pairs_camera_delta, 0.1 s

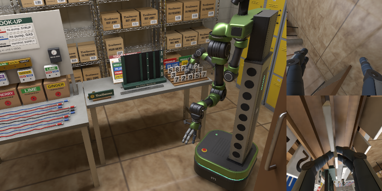R 429 -233 2285, -35 89 31, 30 42 -86, 1, tips 0 -9 145, 12 10 146, -12 10 147. L 312 311 1581, -33 94 2, 55 18 82, 126, tips 0 75 145, 12 -74 147, -12 -74 147. Base. Camera 1760, -6 -87 -49

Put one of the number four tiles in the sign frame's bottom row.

R: position x=-6 y=-23 z=-15 rotation rx=-0.2 ry=-0.3 rz=+0.0 grip=-1 thumb thumb_x=+0 thumb_y=+8 thumb_z=-3 index index_x=+0 index_y=-6 index_z=-2 middle middle_x=+0 middle_y=-8 middle_z=-3 | L: position x=+0 y=+0 z=+0 | base forward=+0 left=+0 turn_left=+0.0
